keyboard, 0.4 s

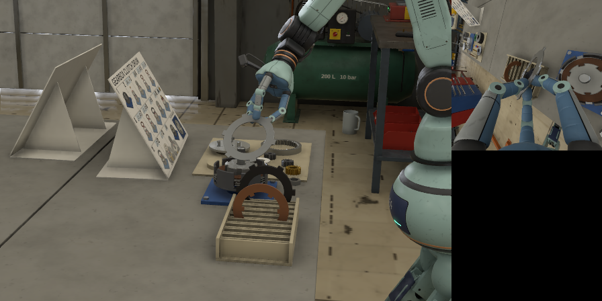R 79 431 1686, -40 66 -64, 27 75 61, 7, tips 0 -4 145, 12 9 147, -12 8 146. Base. Camera 644, 0 29 96, 100 -1 0

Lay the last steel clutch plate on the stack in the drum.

> f45 w85 k17 e7 j8 x1
